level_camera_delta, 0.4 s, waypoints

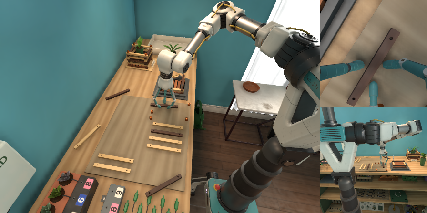R 44 697 700, 0 100 0, -9 0 -100, 38, tips 0 -25 200, 22 13 199, -22 12 199. Base. Camera 721, 2 71 70, 100 -3 0

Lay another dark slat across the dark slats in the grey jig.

R499501500500500500497t500503500i498499500m502499500 B500500500
